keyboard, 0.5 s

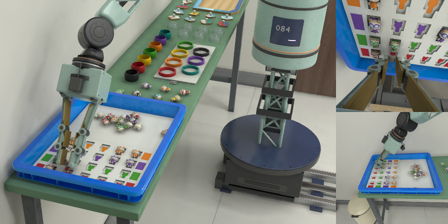R -241 792 1086, -18 79 -59, 96 0 -28, 21. Camera 847, 1 51 86, 100 -3 0

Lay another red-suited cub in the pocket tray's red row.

> a6 f5 s20 x2
